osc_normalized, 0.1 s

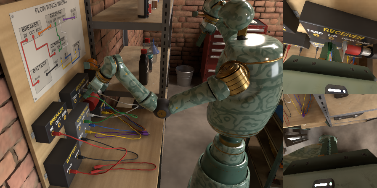R 264 -105 418, 32 12 -94, 35 -94 0, 6. L 656 404 278, 64 18 -75, 26 -96 -1, 14. Base. Camera 64 1118 794, 35 -79 -50, -92 -40 0

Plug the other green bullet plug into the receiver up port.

[0.000, 0.000, 0.000, 0.000, 0.000, 0.000, 0.85, 0.022, 0.011, -0.001, 0.000, 0.000, 0.000, 1.00, 0.000, 0.000, 0.000]
